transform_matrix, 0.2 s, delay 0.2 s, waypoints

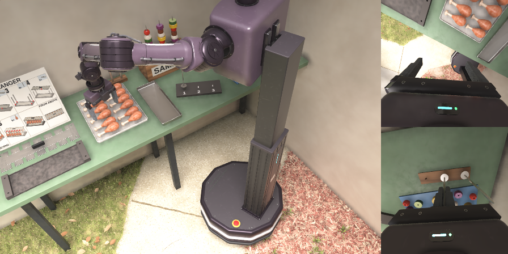R 424 -607 147, 0 0 -100, -41 -91 0, 5. L 452 429 290, 0 0 -100, 0 -100 0, 110. Base. Camera -452 927 1245, 43 -49 -76, -80 -60 -7
right matrix: 0.913 -0.407 0.000 0.424 -0.407 -0.913 -0.001 -0.607 0.001 0.001 -1.000 0.147; gripper: 0.005
left matrix: 1.000 0.000 -0.002 0.452 0.000 -1.000 0.000 0.429 -0.002 0.000 -1.000 0.290; gripper: 0.110
base: 0.000 0.000 0.000

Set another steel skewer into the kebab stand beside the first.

right matrix: 0.969 -0.248 -0.002 0.423 -0.248 -0.969 0.001 -0.588 -0.002 -0.001 -1.000 0.187; gripper: 0.000
left matrix: 1.000 0.000 -0.001 0.452 0.000 -1.000 -0.001 0.429 -0.001 0.001 -1.000 0.290
base: 0.000 0.000 0.001
